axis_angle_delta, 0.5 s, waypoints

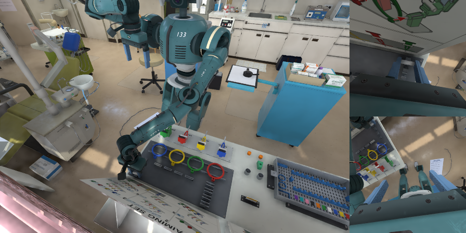R 352 -4 1228, 0 0 -100, 0 -100 0, 110. L 617 188 845, 1 0 -100, 26 -97 0, 34. Base. Camera 780 549 1533, -57 -46 -69, -63 78 0

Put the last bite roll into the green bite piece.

left position: -1.5 -0.2 4.6; rotation: 0.26 -0.96 0.01 0.1; gripper: 0.0
base: 0.0 0.0 0.0
